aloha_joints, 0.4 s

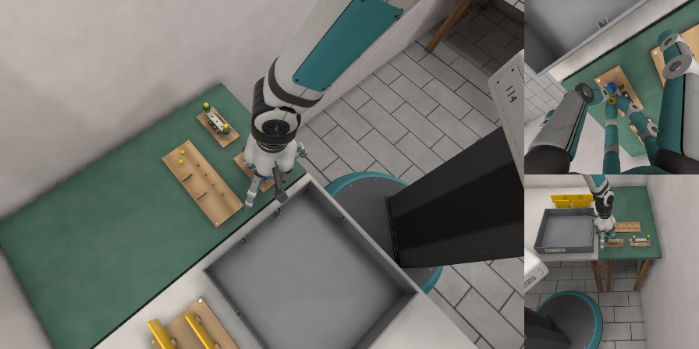R joints 3 47 112 0 21 41, 525 -22 854, -1 0 -100, 72 -69 0, 9, tips 0 -12 146, 89 -29 145, 7 10 147, -8 10 146, -90 -29 145. Torso joints 790. Camera 560 228 1458, -3 -37 -93, -100 -1 4
[0.047, 0.819, 1.957, -0.005, 0.370, 0.723, 0.06, 0.000, -0.012, 0.146, 0.089, -0.029, 0.145, 0.007, 0.010, 0.147, -0.008, 0.010, 0.146, -0.090, -0.029, 0.145, 0.790]

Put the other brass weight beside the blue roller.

[0.047, 0.865, 1.937, -0.005, 0.343, 0.723, 0.00, 0.000, -0.005, 0.143, 0.090, -0.029, 0.145, 0.004, 0.005, 0.144, -0.004, 0.006, 0.144, -0.090, -0.029, 0.145, 0.790]
